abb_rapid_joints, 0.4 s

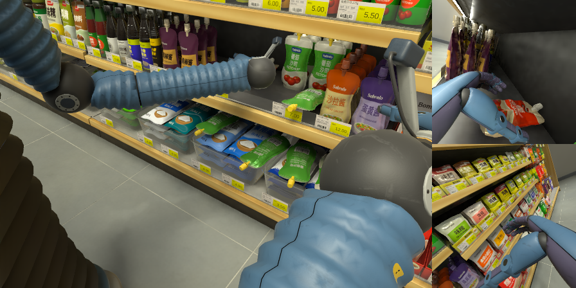R joints 30 25 -35 106 3 -32 110, 797 -18 657, 45 86 -26, 89 -46 0, 116, tips 15 -27 139, 23 111 142, 6 111 142, -11 111 137. L joints 25 15 4 75 121 83 -24, 734 679 461, 55 71 -44, 75 -65 -10, 104, tips 15 18 141, 23 -101 142, 6 -101 142, -10 -102 137. Torso joints 209. Camera 468 -317 866, 10 81 -58, 99 -13 -2
T_ROB_R: MoveAbsJ [30.2,24.5,-35.3,105.7,2.6,-32.0,110.3], vmax, fine, tool0;
T_ROB_R: g_MoveTo 116.2;
T_ROB_R: Set_thumb [15.0,-27.0,138.7];
T_ROB_R: Set_index [23.0,110.7,142.2];
T_ROB_R: Set_middle [6.1,111.0,142.1];
T_ROB_R: Set_ring [-10.5,111.5,137.5];
T_ROB_L: MoveAbsJ [24.9,15.4,3.9,75.0,120.8,83.5,-24.0], vmax, fine, tool0;
T_ROB_L: g_MoveTo 104.2;
T_ROB_L: Set_thumb [15.0,18.4,141.2];
T_ROB_L: Set_index [23.3,-100.8,142.2];
T_ROB_L: Set_middle [6.0,-100.6,141.8];
T_ROB_L: Set_ring [-10.5,-101.8,137.4];
Set_torso [209.0];

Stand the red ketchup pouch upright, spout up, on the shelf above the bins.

T_ROB_L: MoveAbsJ [25.6,16.0,5.2,76.4,128.2,83.7,-35.2], vmax, fine, tool0;
T_ROB_L: g_MoveTo 103.8;
T_ROB_L: Set_thumb [15.0,18.6,140.8];
T_ROB_L: Set_index [22.9,-101.5,141.9];
T_ROB_L: Set_middle [5.9,-100.6,141.5];
T_ROB_L: Set_ring [-10.4,-102.1,137.6];
